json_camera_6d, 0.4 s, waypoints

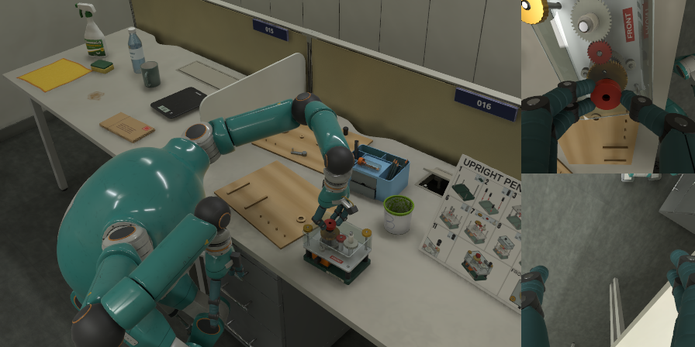R -78 269 1284, 7 80 59, 28 -59 76, 126, tips 0 -75 146, 12 74 147, -12 74 147. L 189 133 1581, -1 70 71, -84 38 -39, 25, tips 0 21 145, 12 -21 146, -12 -21 146. Base. Camera 1196, -7 -80 -59
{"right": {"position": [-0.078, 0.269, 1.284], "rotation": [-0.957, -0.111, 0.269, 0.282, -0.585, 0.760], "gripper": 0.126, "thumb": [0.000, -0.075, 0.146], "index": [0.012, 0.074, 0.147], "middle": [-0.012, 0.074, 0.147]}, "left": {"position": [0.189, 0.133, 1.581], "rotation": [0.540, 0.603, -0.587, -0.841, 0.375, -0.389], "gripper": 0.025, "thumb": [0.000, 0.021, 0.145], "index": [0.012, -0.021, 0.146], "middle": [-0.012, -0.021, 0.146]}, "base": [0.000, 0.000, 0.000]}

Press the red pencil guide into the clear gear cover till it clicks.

{"right": {"position": [-0.078, 0.269, 1.284], "rotation": [-0.957, -0.112, 0.269, 0.282, -0.585, 0.760], "gripper": 0.126, "thumb": [0.000, -0.075, 0.146], "index": [0.012, 0.074, 0.147], "middle": [-0.012, 0.074, 0.147]}, "left": {"position": [0.187, 0.132, 1.584], "rotation": [0.541, 0.528, -0.654, -0.840, 0.380, -0.388], "gripper": 0.010, "thumb": [0.000, 0.011, 0.142], "index": [0.012, -0.013, 0.143], "middle": [-0.012, -0.013, 0.145]}, "base": [0.000, 0.000, 0.000]}
